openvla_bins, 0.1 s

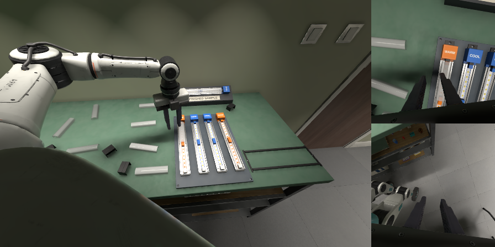R 441 325 168, 0 69 72, 91 31 -29, 38. L -54 6 603, 0 69 72, 93 -27 26, 38. Base. Head 30 46. Camera 500, 0 -70 -72

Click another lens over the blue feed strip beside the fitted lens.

128 128 128 128 128 128 76 114 124 131 128 108 107 76 128 128 128 128 128
